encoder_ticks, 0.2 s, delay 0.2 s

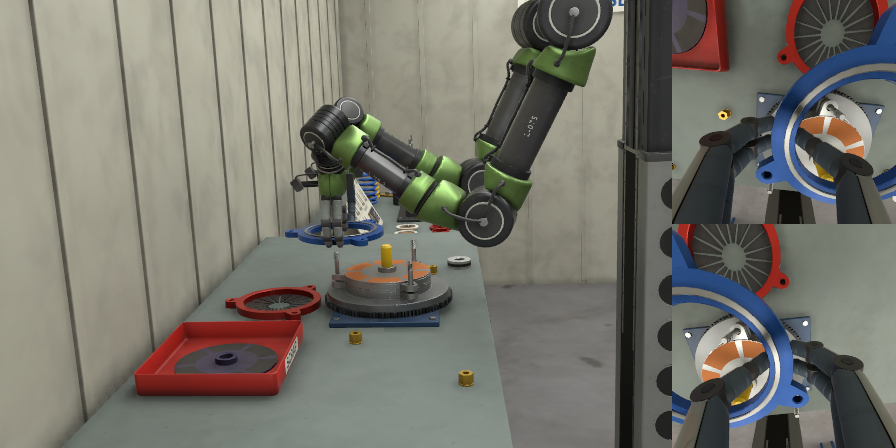R joints -10 18 107 40 -111 119, 534 -78 168, 1 -4 -100, 0 -100 4, 16, tips 0 -21 144, 12 12 146, -12 13 146. L joints -10 18 107 40 -111 120, 534 82 168, 1 4 -100, 1 -100 -4, 16, tips 0 17 144, 12 -16 146, -12 -16 146. Torso joints 673. Base. Camera 301 1611 519, 15 -97 -20, -99 -14 -6
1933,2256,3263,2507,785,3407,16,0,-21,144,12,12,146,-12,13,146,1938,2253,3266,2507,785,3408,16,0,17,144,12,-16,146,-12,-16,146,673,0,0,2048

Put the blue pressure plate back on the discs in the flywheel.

1905,2119,3440,2511,764,3459,1,0,11,127,12,-14,132,-12,-12,133,1912,2116,3442,2511,765,3458,1,0,-15,126,12,11,133,-12,10,133,673,0,0,2048
